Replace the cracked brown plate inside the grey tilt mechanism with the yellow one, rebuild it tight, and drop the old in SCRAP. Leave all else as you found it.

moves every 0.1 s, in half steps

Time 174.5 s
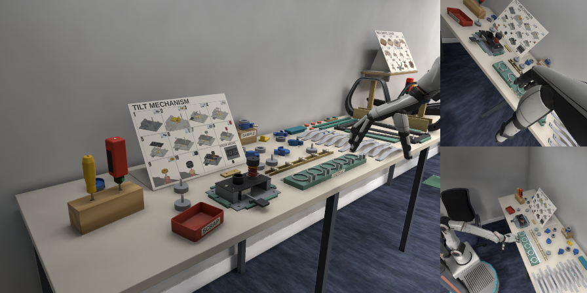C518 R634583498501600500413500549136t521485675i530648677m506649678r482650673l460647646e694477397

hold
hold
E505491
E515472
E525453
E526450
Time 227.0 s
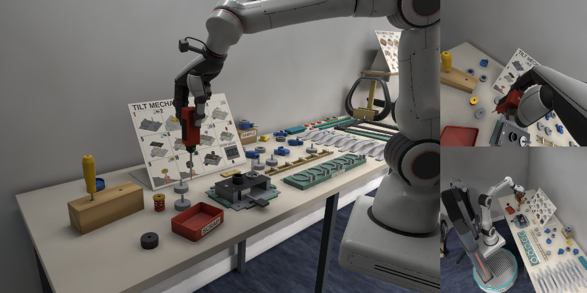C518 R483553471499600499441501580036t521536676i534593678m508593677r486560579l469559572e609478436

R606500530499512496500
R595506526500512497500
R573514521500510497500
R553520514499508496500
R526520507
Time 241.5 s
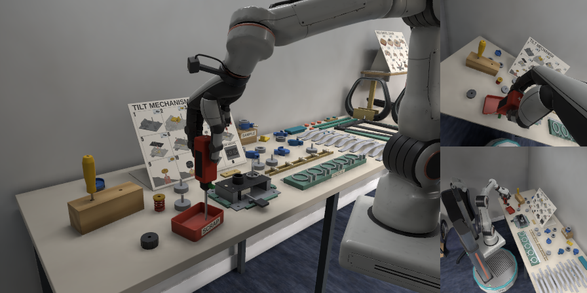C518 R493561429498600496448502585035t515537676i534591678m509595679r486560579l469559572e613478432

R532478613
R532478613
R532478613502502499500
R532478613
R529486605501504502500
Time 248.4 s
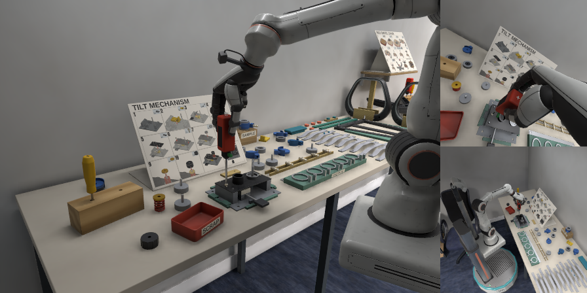C518 R505560479498600497450502587036t522536676i534593679m509593678r486560579l469559572e626477433

hold
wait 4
R503490500500502500500
R504482502500504500500
R512470508500510500500
R523462515500516500500t504539487
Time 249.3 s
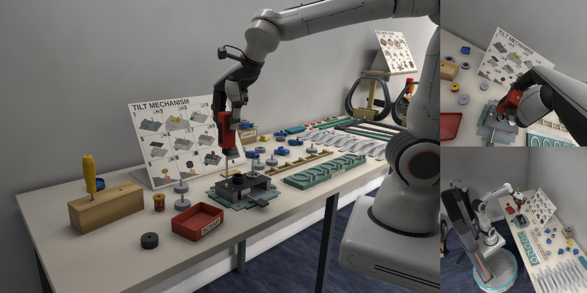C518 R506557479498600497453502588036t522536676i534593679m509593678r486560579l469559572e627477433

R538452528500522500500
R551448541502528499500
R564448551502532499500
R574450556502534499500
R576452559502536499500
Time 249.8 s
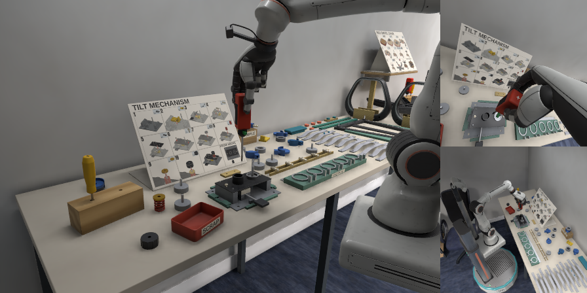C518 R521544490497600498478501598036t522536676i534593679m509593678r486560579l469559572e633478431

R571462556500536497500
R558486546500534497500
R543514534502534496500
R528548521502534496500t505539487m499482492
R514570511500532497500
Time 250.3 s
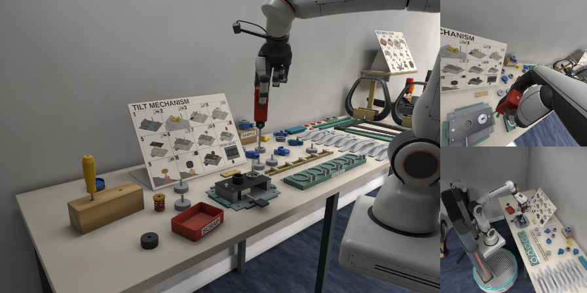C518 R534544501497600499510501599036t523536676i534593679m509593678r486560579l469559572e633478429

R507574505500526497500
R503562500503520497500
R502542499502512499500
R502524499500506500500
R501506502500502500500
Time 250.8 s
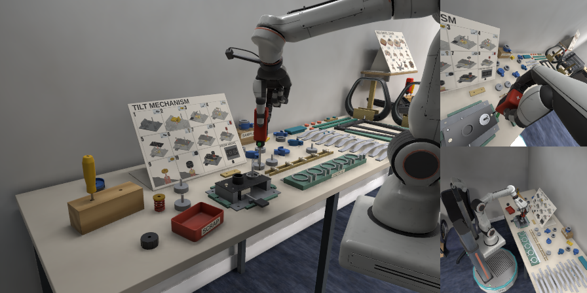C518 R535559502497600501527500596036t523536676i534593679m509593678r486560579l469559572e628477432

hold
hold
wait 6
R502500499
R502504496
R502508496
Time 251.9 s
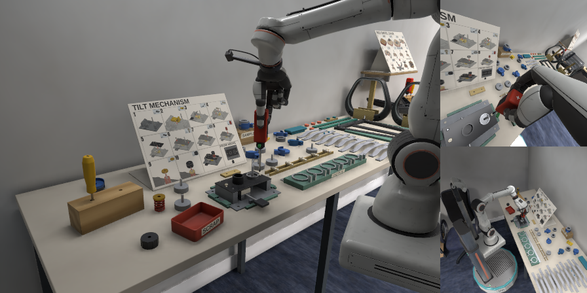C518 R535560501498600501527500596036t523536676i534593679m509593678r486560579l469559572e627477432

R502510496
R502510499
R501510502
R501510502t506539487
R502514499
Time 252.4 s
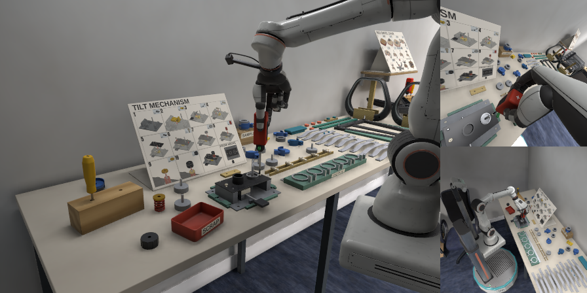C518 R535562501497600501527500596036t524536676i534593679m509592677r486560579l469559572e627477432

R503516497
R504518499
hold
Rt501539487m499484493
hold
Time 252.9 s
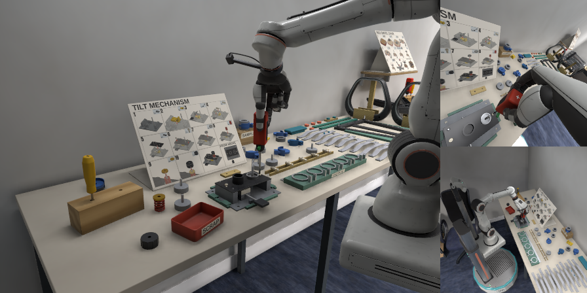C518 R535562501497600501527500596035t524536676i534593679m509592677r486560579l469559572e627477432

hold
hold
R502518499
hold
hold
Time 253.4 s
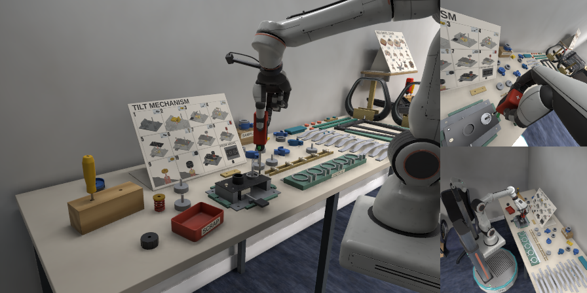C518 R535562501497600501527500596035t523536676i534593679m509593677r486560579l469559572e627477432

R504518499
hold
hold
hold
hold
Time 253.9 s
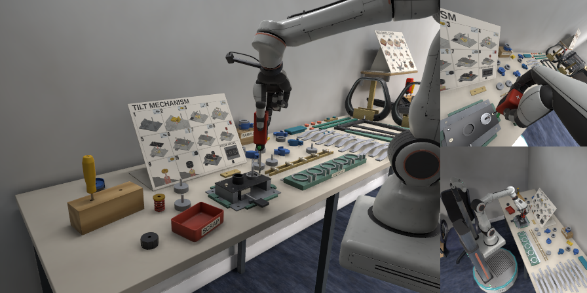C518 R535561501497600501527500596035t523536676i534593679m509593677r486560579l469559572e627477432

R504518499
hold
R502518499
R502518499
hold
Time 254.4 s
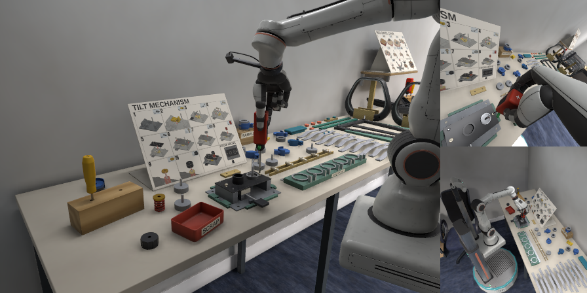C518 R535561501497600501527500596035t523536676i534593679m509593677r486560579l469559572e627477432

hold
hold
R504516499
hold
hold
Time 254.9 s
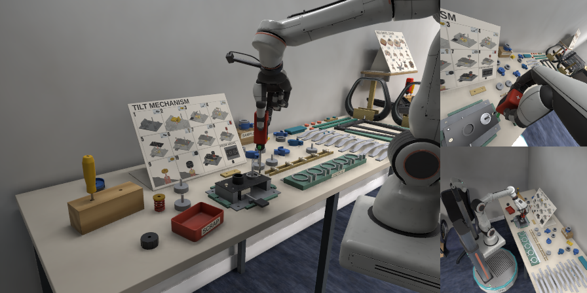C518 R535561501497600501527500596035t523536676i534593679m509593677r486560579l469559572e627477432

R502516499
hold
hold
hold
hold
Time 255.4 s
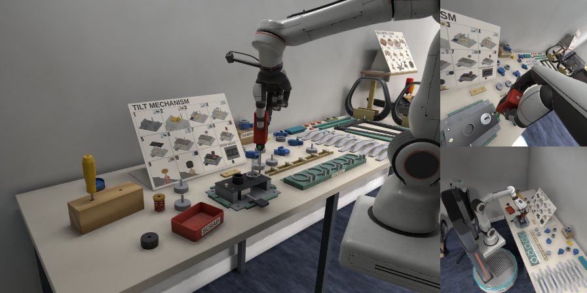C518 R535561501497600501527500596035t523536676i534593679m509593677r486560579l469559572e627477432

hold
R504516499
R504514499
hold
R502510499
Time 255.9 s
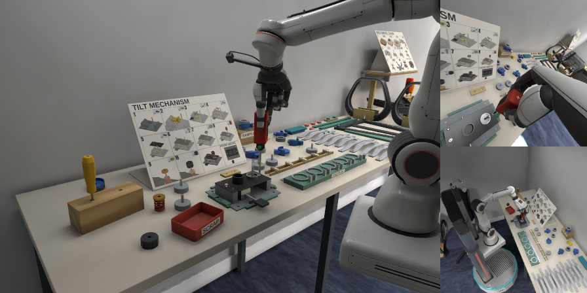C518 R535561501497600501527500596035t523536676i534593679m509593677r486560579l469559572e627477432

R502506499
R502500499
R503496500
R501492502
R501490502
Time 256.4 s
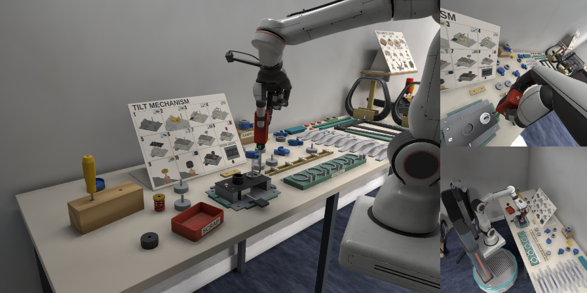C518 R535560501498600501527500596036t523536676i534593679m509593677r486560579l469559572e627477432

R502490499
R502492499
hold
R501496502
hold
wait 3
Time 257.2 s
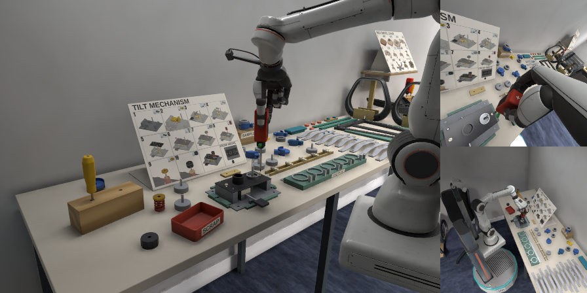C518 R535559501498600501527500596036t522536676i534593679m509593677r486560579l469559572e628477432

R502490499
R502478499500496500500
R501456502500492500500
R501436502500486500500
R495420497500480500500
